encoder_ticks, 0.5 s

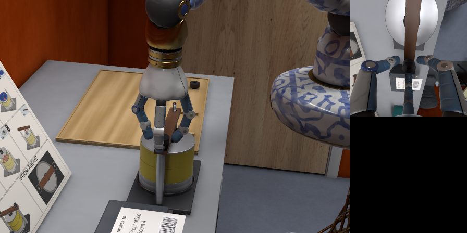R joints -41 56 25 52 -21 75 -92, 446 481 957, 0 1 -100, -89 45 0, 41, tips 0 -29 146, 25 14 146, -25 14 146. Torso joints 535. Base. Camera 309 1409 1459, 11 -89 -44, -99 -14 5
1586,2684,2332,2641,1807,2903,997,41,0,-29,146,25,14,146,-25,14,146,535,0,0,2048

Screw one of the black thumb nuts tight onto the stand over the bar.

1635,2706,2454,2641,1707,2925,350,31,0,-22,146,21,12,146,-21,12,146,535,0,0,2048
